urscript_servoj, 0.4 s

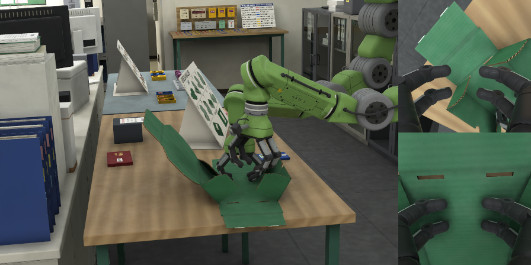R joints -17 13 42 46 136 126 -24, 561 -49 1, 0 0 -100, -100 5 0, 44, tips 18 -30 130, 18 30 130, -18 31 130, -18 -31 130. L joints 0 2 67 48 120 148 -107, 561 191 118, 7 -1 -100, 67 -74 5, 36, tips 18 26 131, 18 -26 130, -18 -26 131, -18 26 131. Torso joints 673. Base. Camera 790 1611 605, -6 -96 -26, -100 8 -4
servoj([-0.2980, 0.2292, 0.7346, 0.7972, 2.3732, 2.1922, -0.4258]) # right
rq_move(166) # right
set_thumb([0.018, -0.030, 0.130]) # right
set_index([0.018, 0.030, 0.130]) # right
set_middle([-0.018, 0.031, 0.130]) # right
set_ring([-0.018, -0.031, 0.130]) # right
servoj([-0.0076, 0.0340, 1.1663, 0.8355, 2.1020, 2.5833, -1.8672]) # left
rq_move(182) # left
set_thumb([0.018, 0.026, 0.131]) # left
set_index([0.018, -0.026, 0.130]) # left
set_middle([-0.018, -0.026, 0.131]) # left
set_ring([-0.018, 0.026, 0.131]) # left
set_torso([0.673])
set_base([0.000, 0.000, 0.0000])

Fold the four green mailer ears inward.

servoj([-0.3001, 0.2290, 0.7060, 0.7983, 2.3903, 2.1558, -0.4042]) # right
rq_move(163) # right
set_thumb([0.018, -0.031, 0.131]) # right
set_index([0.018, 0.029, 0.133]) # right
set_middle([-0.018, 0.032, 0.133]) # right
set_ring([-0.018, -0.032, 0.132]) # right
servoj([-0.0540, 0.3015, 1.0624, 0.5792, 2.1860, 2.4900, -2.2087]) # left
set_index([0.018, -0.026, 0.131]) # left
set_torso([0.672])
set_base([0.000, 0.000, -0.0003])
